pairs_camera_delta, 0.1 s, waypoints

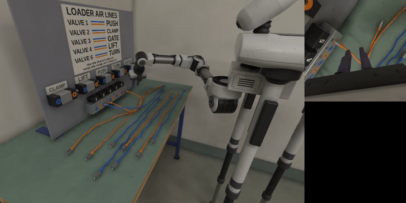R -116 -120 1102, -23 58 78, 90 -17 40, 22. Base. Camera 503, 2 -90 -44

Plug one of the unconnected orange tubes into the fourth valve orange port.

position x=+29 y=-20 z=+63 rotation rx=-0.3 ry=+12.2 rz=+5.9 | base forward=+0 left=+0 turn_left=+0.0
